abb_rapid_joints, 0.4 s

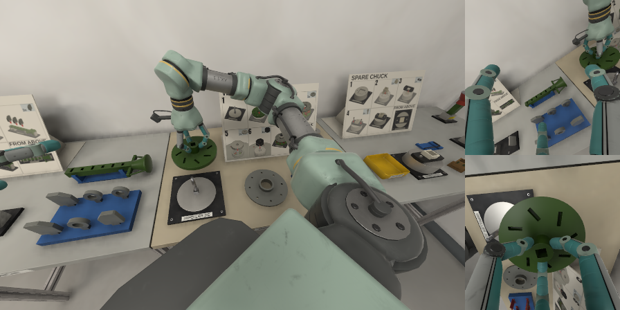R joints 89 40 -73 103 -138 134 -102, 491 -204 149, 1 0 -100, 43 -90 0, 32, tips 0 -24 146, 20 11 145, -22 13 146. L joints 93 58 -58 140 -134 78 -59, 465 124 349, 73 -56 -40, -61 -79 0, 142, tips 0 82 147, 71 -41 147, -71 -41 147. Torso joints 302. Base. Head -40 46. Camera 88 -51 518, 54 -45 -72, -64 -77 0
T_ROB_R: MoveAbsJ [88.9,39.9,-72.9,103.2,-137.5,134.2,-101.8], vmax, fine, tool0;
T_ROB_R: g_MoveTo 32.1;
T_ROB_R: Set_thumb [0.0,-24.5,145.5];
T_ROB_R: Set_index [19.6,10.8,144.7];
T_ROB_R: Set_middle [-22.0,12.6,145.5];
T_ROB_L: MoveAbsJ [93.5,57.5,-57.6,140.3,-134.0,78.0,-58.9], vmax, fine, tool0;
T_ROB_L: g_MoveTo 142.1;
T_ROB_L: Set_thumb [0.0,82.0,146.6];
T_ROB_L: Set_index [71.1,-41.0,146.5];
T_ROB_L: Set_middle [-71.1,-41.0,146.5];
Set_torso [301.6];
Set_base [0.0,0.0,0.0];
Set_head [-39.5,45.6];

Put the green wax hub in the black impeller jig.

T_ROB_R: MoveAbsJ [90.0,34.6,-67.6,119.8,-132.8,139.9,-74.2], vmax, fine, tool0;
T_ROB_R: g_MoveTo 17.3;
T_ROB_R: Set_thumb [0.0,-10.6,139.6];
T_ROB_R: Set_index [5.0,3.0,137.0];
T_ROB_R: Set_middle [-5.0,1.1,135.9];
T_ROB_L: MoveAbsJ [93.2,57.6,-57.8,140.4,-134.3,77.9,-58.8], vmax, fine, tool0;
Set_torso [302.8];
Set_base [-0.2,-0.1,0.0];
